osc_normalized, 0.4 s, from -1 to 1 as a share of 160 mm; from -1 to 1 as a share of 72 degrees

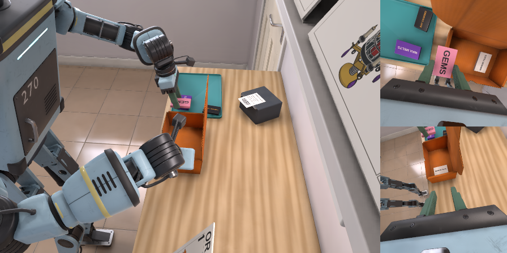R 520 -185 192, 1 65 -76, 100 -1 1, 36. L 479 154 119, 26 1 -97, 2 -100 -1, 44. Base. Camera 613 -734 811, -7 74 -67, 99 10 0

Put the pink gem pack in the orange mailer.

[0.000, 0.000, 0.000, 0.000, 0.000, 0.000, 0.35, 0.080, -0.356, -0.345, 0.001, 0.000, -0.006, 0.28, 0.000, 0.000, 0.000]
